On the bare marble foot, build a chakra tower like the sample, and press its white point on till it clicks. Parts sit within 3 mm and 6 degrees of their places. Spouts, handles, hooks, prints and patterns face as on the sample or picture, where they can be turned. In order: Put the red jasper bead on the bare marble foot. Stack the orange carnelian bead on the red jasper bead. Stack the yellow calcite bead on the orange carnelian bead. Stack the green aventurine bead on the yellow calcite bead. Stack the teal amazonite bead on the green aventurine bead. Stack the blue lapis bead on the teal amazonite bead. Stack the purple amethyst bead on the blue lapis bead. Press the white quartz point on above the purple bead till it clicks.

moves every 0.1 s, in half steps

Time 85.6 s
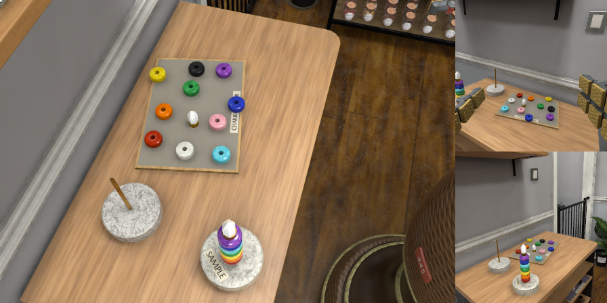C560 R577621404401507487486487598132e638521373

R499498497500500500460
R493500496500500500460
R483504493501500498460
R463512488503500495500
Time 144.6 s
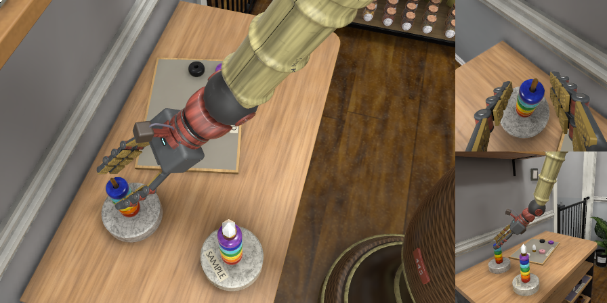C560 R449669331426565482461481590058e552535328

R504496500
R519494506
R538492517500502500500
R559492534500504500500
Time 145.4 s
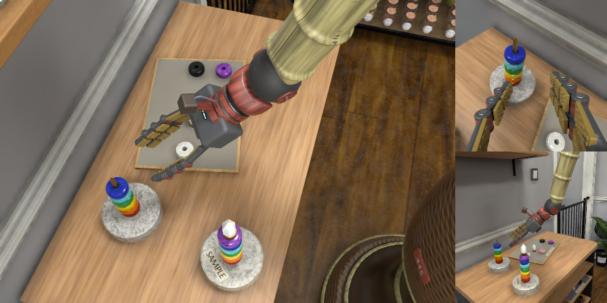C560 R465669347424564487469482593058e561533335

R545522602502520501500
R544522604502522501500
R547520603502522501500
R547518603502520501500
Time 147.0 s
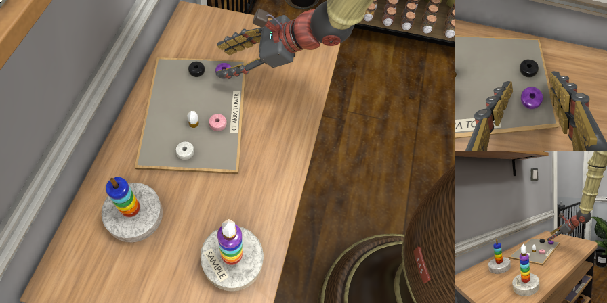C560 R495689420425562524516481597058e574552370

R505498503
hold
hold
R497508501
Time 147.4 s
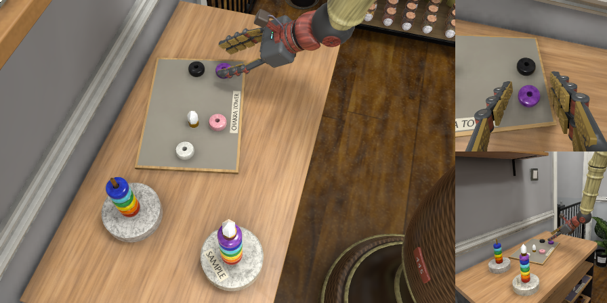C560 R496690421426562526518481597058e574552370

R494520503
R495528501
R497524501
R501520498
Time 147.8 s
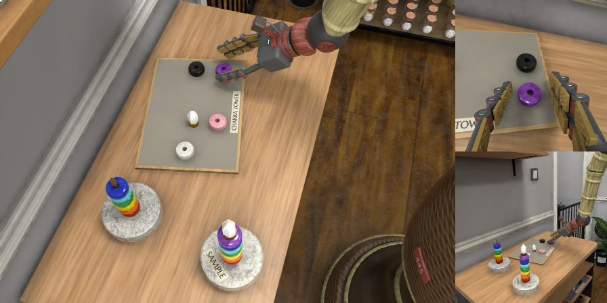C560 R494695422426562526518481597058e572557372

R502512497
R504504498
R503498499
hold
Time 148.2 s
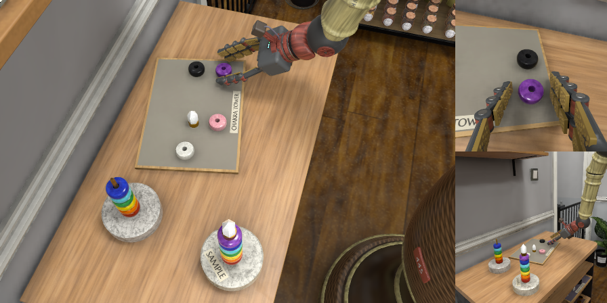C560 R495698422426562526518481597058e572559372

R501496498
R501496498500500500472
hold
hold
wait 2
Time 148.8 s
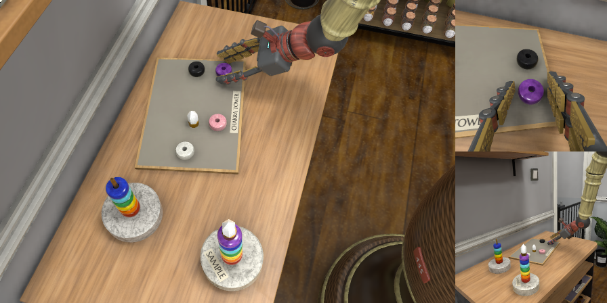C560 R494698422426562526518481597047e572559372

hold
hold
hold
hold
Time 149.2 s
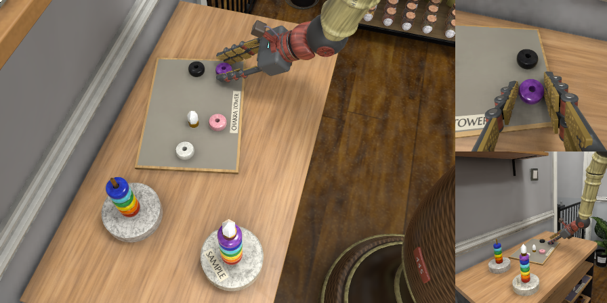C560 R494698422426562526518481597040e572559372

hold
R501492498
R502476497
R498456492500498500500
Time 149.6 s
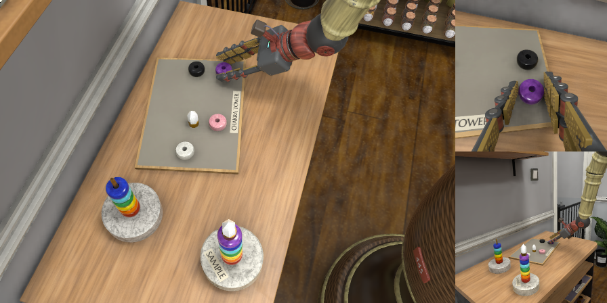C560 R494697422426562526518481597040e572558372

R488440472500494500500
R474432448500488500500
R462438425500484500500
R456446412500482500500
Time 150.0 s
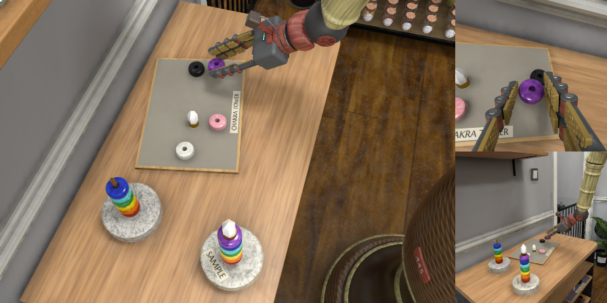C560 R491686415425562522513480597040e572548365

R454454407500482500500
R454454407499482502500
R454452407499482502500
R454454407499482502500
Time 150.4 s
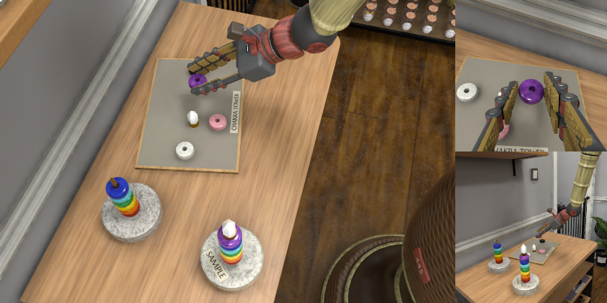C560 R482677396423562513501481598040e569540355

R454452407500482500500
R454452407500482500500
R453450409499482502500
R454454407499482502500
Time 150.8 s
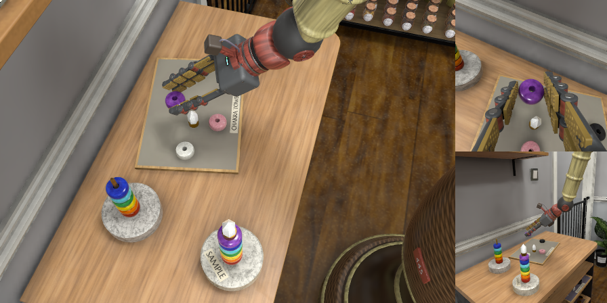C560 R471667375422562503488480597040e567533345

R454454407499482502500
R454452407500482500500
R456456408500482500500
R454458407500482500500
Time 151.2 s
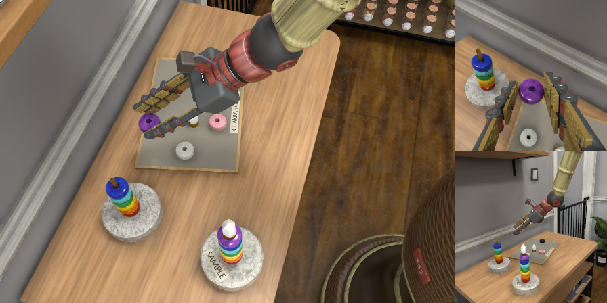C560 R461659357422562493476480595040e566528336

R456466408499482502500
R458474412499482502500
R462482421497486501500
R469488434498488499500
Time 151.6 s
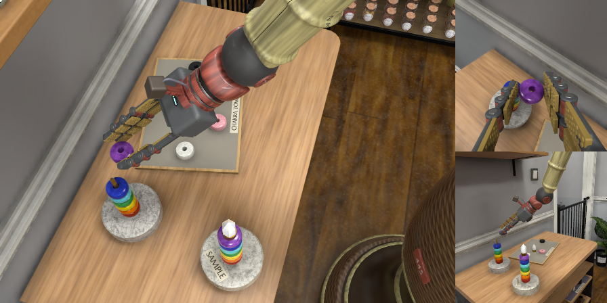C560 R453654339423562484466481592040e563526329

R478492450500490500500
R488496465
R494496483
R500496493499498502500
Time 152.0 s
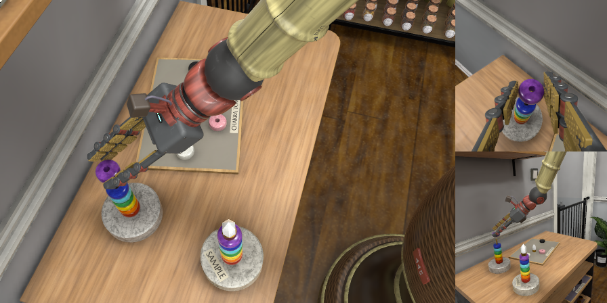C560 R449653331424562481462481590040e561526326

hold
hold
hold
hold
R501508498
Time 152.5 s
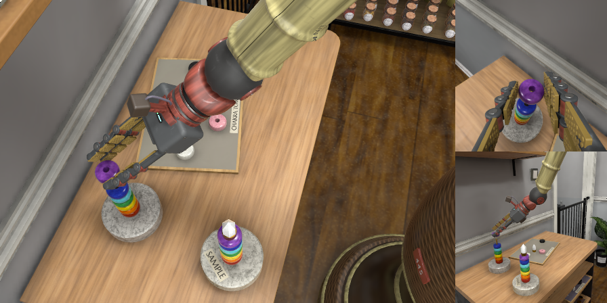C560 R449653331424562480461481590040e560527326

R501520498
R501526498
R501522498
R503526499
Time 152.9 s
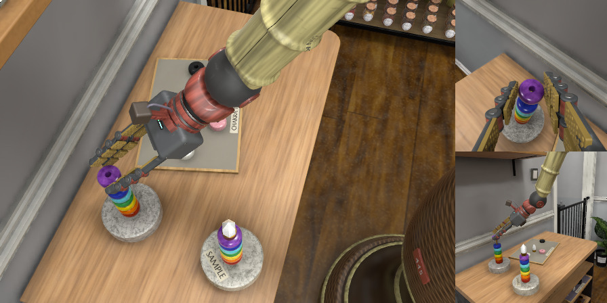C560 R448658331424562480461481590040e558530327

R504530498
R501530498
R501520498
R501510498
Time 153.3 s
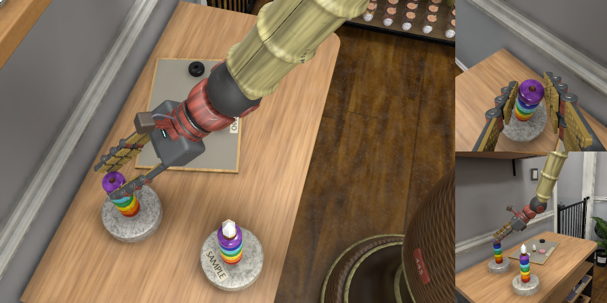C560 R449664331424562480461481590040e556534328

hold
hold
R503498499500500500512
hold
hold
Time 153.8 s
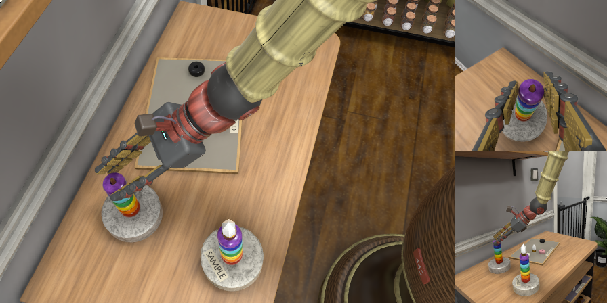C560 R449665331424561480461481590039e555535328

Re487496502
hold
hold
hold
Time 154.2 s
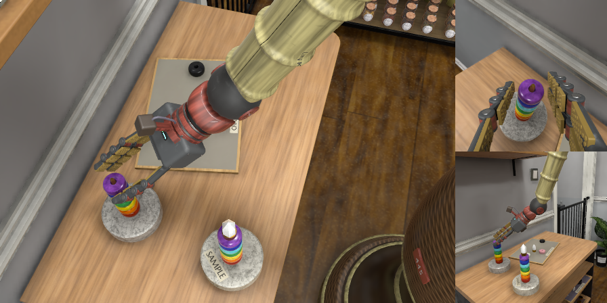C560 R448665331424562480461481590052e555534328

hold
R505496499
R518494505
R535492515500502500500
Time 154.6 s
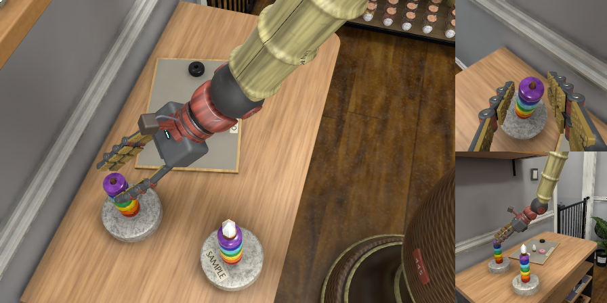C560 R451665332424562480461481590052e555534328

R557492530498504499500
R568494546497506498500
R565506567494510499500
R555518585492516498500
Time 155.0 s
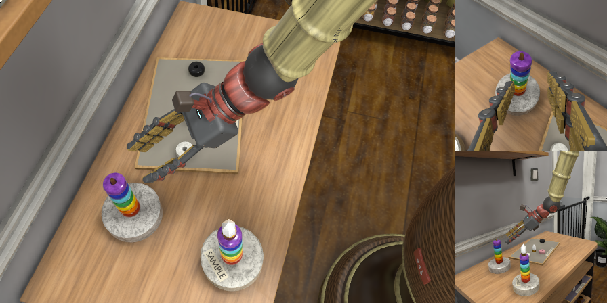C560 R463665343423562483466484593052e561531333

R545526595490518497500
R538528598490518497500
R538528598490520497500
R538528598490520497500
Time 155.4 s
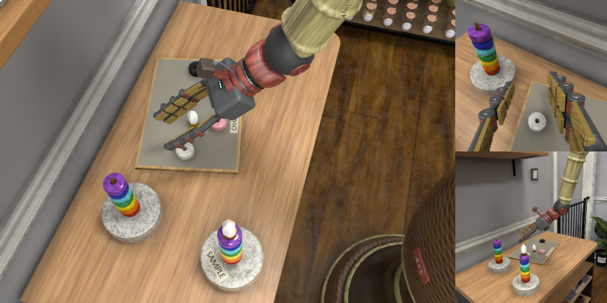C560 R470672363423562488479492597052e563535345

R539532594492520498500
R535536587492518498500
R530536572493516496500
R523532560495514497500
